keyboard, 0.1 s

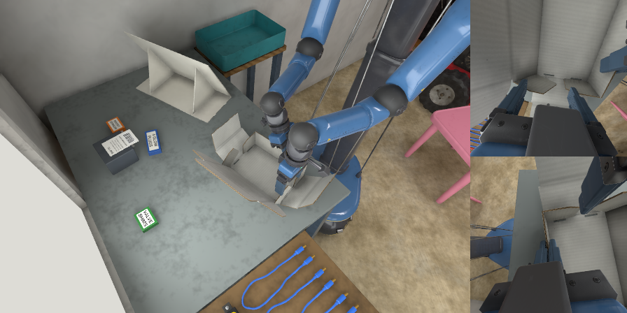R 199 808 583, 37 87 -32, -64 0 -76, 7. L 171 775 458, -2 100 -3, 69 4 73, 83. Base. Camera 1720, 0 81 59, 100 0 0

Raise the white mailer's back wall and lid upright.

R> x7 L> d5 f2 w5 x8
